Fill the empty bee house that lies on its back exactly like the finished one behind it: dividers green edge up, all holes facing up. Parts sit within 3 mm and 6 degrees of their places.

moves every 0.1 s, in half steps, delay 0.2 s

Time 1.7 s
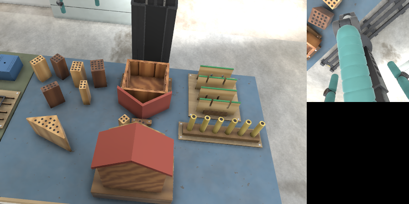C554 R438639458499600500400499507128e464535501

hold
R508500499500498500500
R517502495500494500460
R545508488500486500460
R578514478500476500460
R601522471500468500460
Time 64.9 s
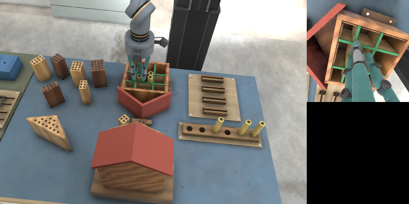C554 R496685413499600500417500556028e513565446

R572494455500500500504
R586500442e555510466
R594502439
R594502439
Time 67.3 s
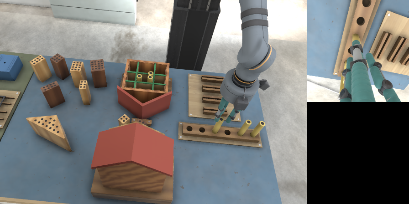C554 R572683365499600499418500557032e567583418

R500518500500500500478
R500510500
R500504500
R500502500
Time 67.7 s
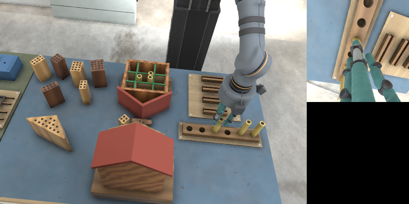C554 R572688365499600500418500557029e567586417

hold
hold
hold
hold
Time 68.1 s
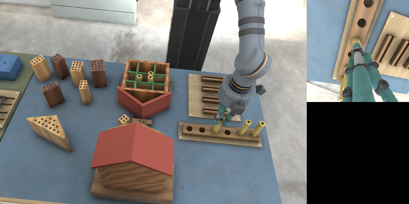C554 R572688365499600499418500557020e567587417

R500488500
R498472501
R493442505
R482416514
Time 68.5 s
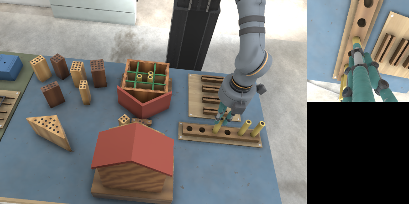C554 R572686365500600499418500557019e567586417

R454404535
R429406554
R412422565
R408442569
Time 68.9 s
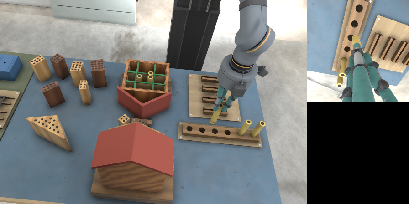C554 R565668370499600498418500557019e563572423

R408470569
R406492570e434472549
R406500570
R405500568
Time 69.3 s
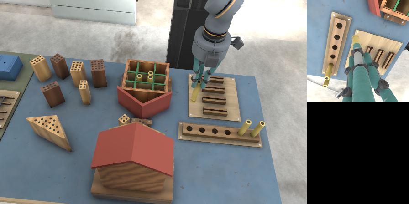C554 R545658385499600499418500557019e550557436

R407500567
R408500569
R408500569
R408500569
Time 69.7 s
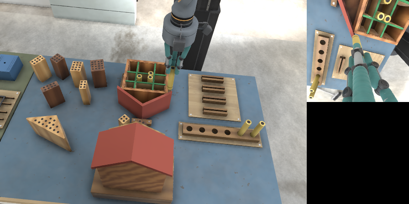C554 R523658400500600499417500556019e536552446

R410500566
R421500559
R445500540
R470500521
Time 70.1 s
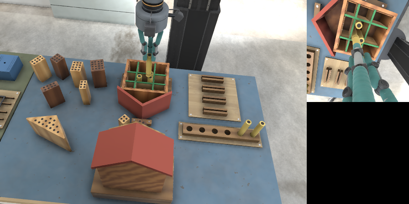C554 R503658414500600499418500557019e523549456

R489500509
hold
hold
hold
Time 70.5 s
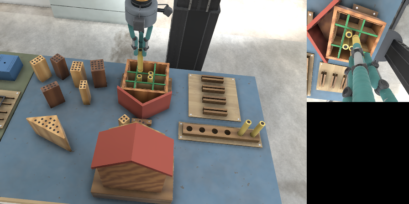C554 R497658419499600500418500557019e518549460

R501506497501500502500
R501512497
R502518499501500502500
R500522500
R500528500
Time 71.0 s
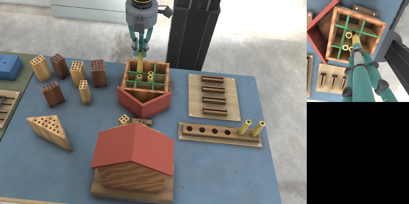C554 R497659418499600500418499557019e519549459

R500532500
R500540500
R500544500
R499548503
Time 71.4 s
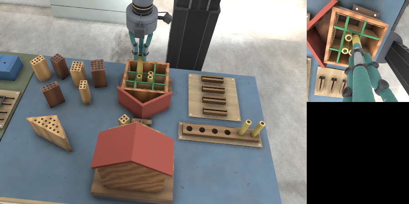C554 R497666418498600501418498557019e517552456

R499550503
R498552501
R500552500
R500544500
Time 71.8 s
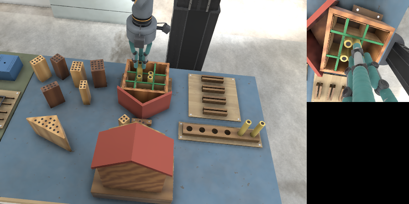C554 R497676419498600500418498557019e515557452

R500534500
R500520500
R500512500500502500510
R500506500500500500508
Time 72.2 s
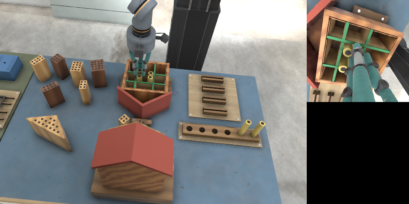C554 R497686418498600500417498556019e513564447

R500504500
hold
hold
hold
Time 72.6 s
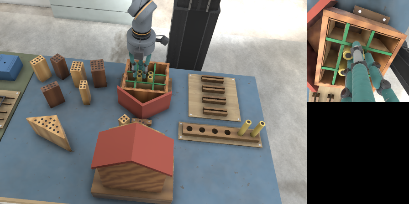C554 R497688418498600500417498556028e512565446

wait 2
R500486500
R502472499
R507462497
R518458490
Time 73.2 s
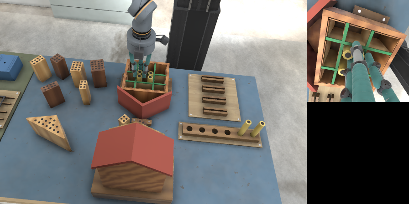C554 R497687418498600500418498557028e513564447

R545472477
R573492463500500500504
R591502453
R598500448
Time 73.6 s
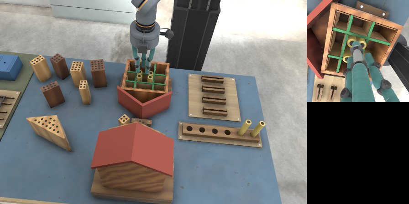C554 R502679416498600500418499557028e518559448

R598500448
R598502448e563512469
R599502447
R600502449
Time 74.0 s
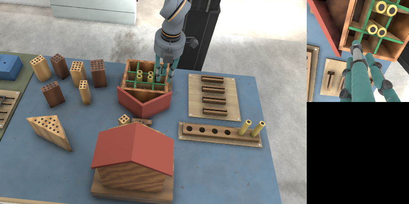C554 R523679405498600500418498557032e532559440

R602502449499500498500
R599502447
R598502448499500498500
R598502448
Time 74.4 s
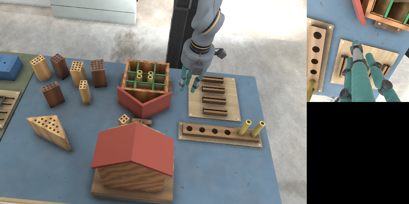C554 R546680394498600500418498557032e548562433

R598502448
R598502448
R599502447
R598502448
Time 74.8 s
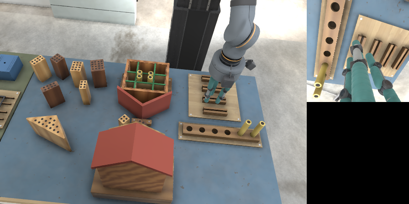C554 R568680383499600501418499557032e563568427

R599502447
R598500448497500499500
R594500450
R585502454497498499500
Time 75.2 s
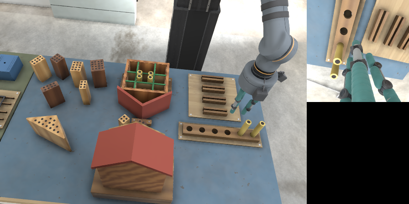C554 R590680372499600501418499557032e579577421

R560502466
R533500480
hold
hold
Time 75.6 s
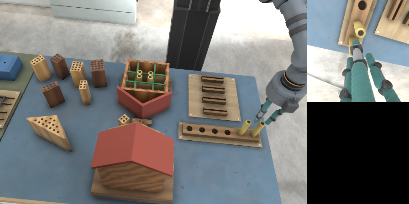C554 R608681363499600501418499557032e592590417

R501500497
hold
R502500499
hold
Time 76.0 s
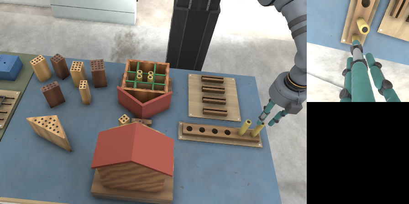C554 R610680362500600500418500557032e593592417

R500504500
R502512499
R502518499
R502522499
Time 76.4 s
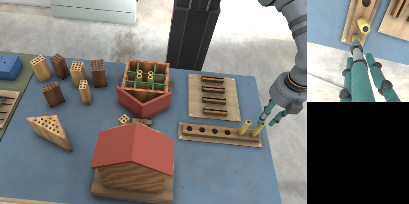C554 R610681362500600499418500557032e594592417

R500518500
R500512500500500500478
R499506498
R500504500
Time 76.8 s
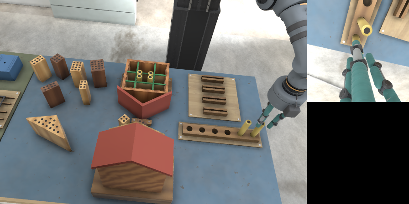C554 R610685362499600500418500557032e594595417

R500502500
R500502500
hold
hold
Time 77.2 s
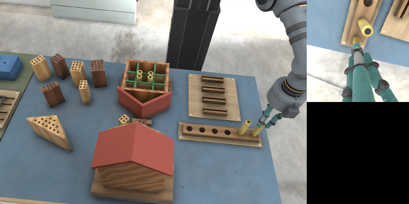C554 R610686362499600499418500557020e594596416

R500490500
R500474500
R500444500
R500420500
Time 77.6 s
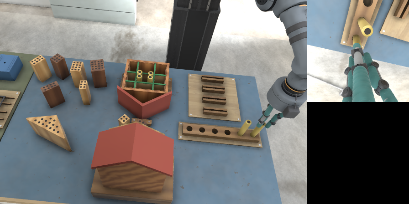C554 R610685362500600500418500557020e594595416

R498406501
R495410504
R479422511
R459440521
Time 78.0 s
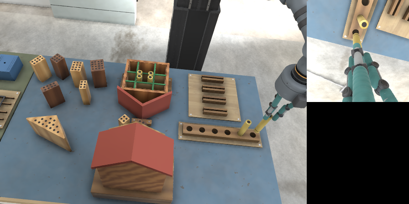C554 R610669362500600499418500557019e594586418

R430464536
R408486545
R399498549e421444533
R398500551
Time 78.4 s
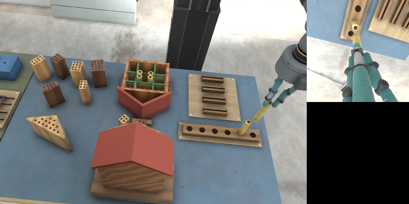C554 R601656366499600499418500557019e587572423

R400500551
R402498550
R400500551
R400500551
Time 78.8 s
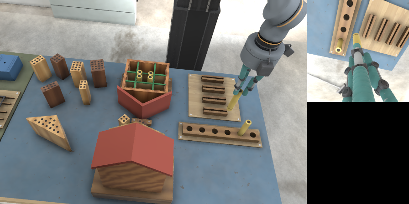C554 R578656376500600499417501556019e570560431

R399500549
R399500549
R400500551
R400500551
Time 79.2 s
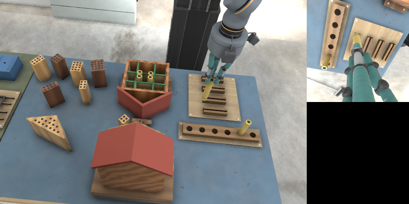C554 R556656387500600499417500556019e555553439

R401500548
R401498548
R399500549
R399500549
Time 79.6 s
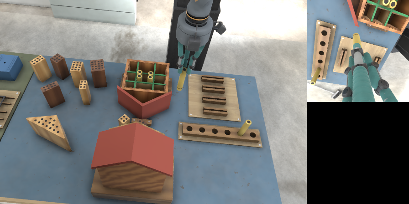C554 R533656398500600499417500556019e541549446

R405500547
R416500542
R441500529
R468500516
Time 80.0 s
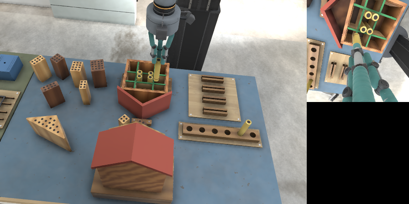C554 R511656408500600500417500556019e528548453

R487500505
hold
hold
hold
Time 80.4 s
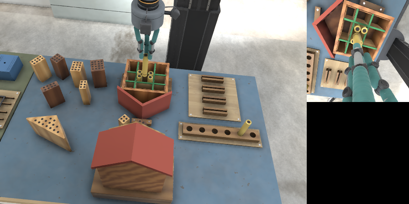C554 R502656413499600500417500556019e523548456

R500506500499500498500
R501512502498500496500
R500518500497500497500
R500524500
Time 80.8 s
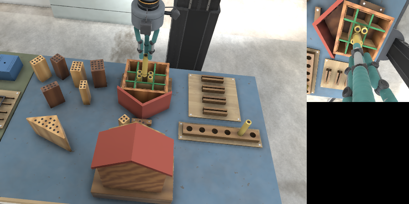C554 R502657413500600500417500556019e523549456

R500530500
R500536500
R500544500
R499550503
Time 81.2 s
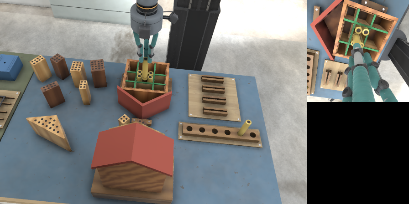C554 R502662413501600499417502556019e521551454

R498556501
R500558500
R500552500
R500540500
